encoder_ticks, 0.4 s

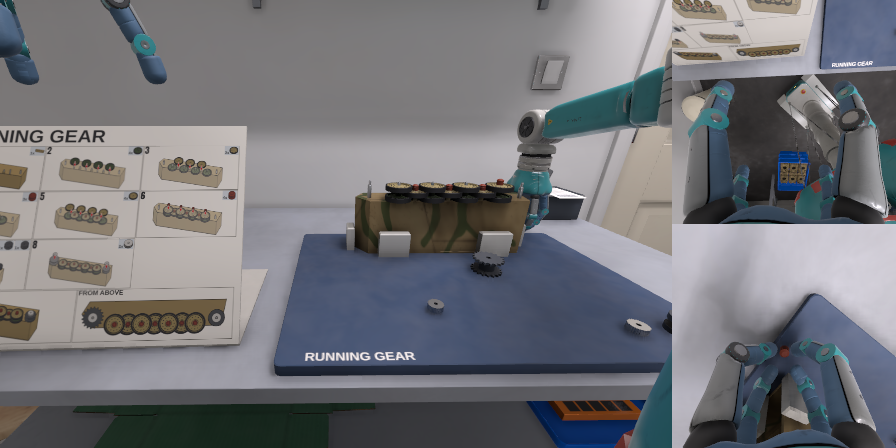R joints 19 81 -26 41 -88 78 12, 298 -790 845, 0 0 -100, -61 79 0, 25, tips 0 -19 123, 19 0 123, 0 19 123, -19 0 123. L joints 110 19 -70 75 -73 97 -10, 415 -52 1112, 0 0 -100, 0 -100 0, 126, tips 0 73 123, 73 0 123, 0 -73 123, -73 0 123. Torso joints 445. Base. Head -43 21. Camera 145 -63 1077, 68 -64 -36, -68 -73 0
2259,2972,1757,2515,1042,2939,2180,25,0,-19,123,19,0,123,0,19,123,-19,0,123,3296,2265,1246,2898,1217,3147,1936,126,0,73,123,73,0,123,0,-73,123,-73,0,123,445,0,0,2048,1560,2286

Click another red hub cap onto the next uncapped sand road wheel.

2269,2957,1751,2493,1036,2932,2169,25,0,-20,123,19,0,123,0,19,123,-19,0,124,3296,2265,1246,2899,1217,3147,1936,126,0,73,123,73,0,123,0,-73,123,-73,0,123,445,0,0,2048,1560,2286
